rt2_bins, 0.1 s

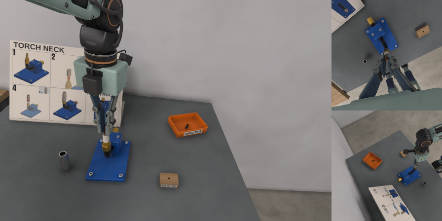R 566 -76 197, 0 0 -100, -20 -98 0, 8. Camera 195 -194 544, 81 -7 -59, 2 -99 15

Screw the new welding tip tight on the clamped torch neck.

0 128 128 129 128 128 128 255
